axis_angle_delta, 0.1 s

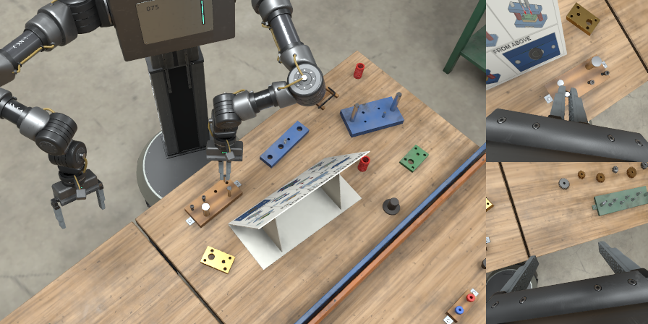R 560 -392 271, 40 -11 -91, 35 -90 26, 110. L 484 39 130, 41 -13 -90, -31 -95 0, 8. Base. Camera 1265 -147 1679, -46 14 -88, 28 96 1

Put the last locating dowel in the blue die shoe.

right position: 0.0 0.1 0.0
left position: 0.6 4.4 3.7; rotation: 0.15 0.08 0.99 3.0; gripper: 0.0
base: 0.0 0.0 0.0
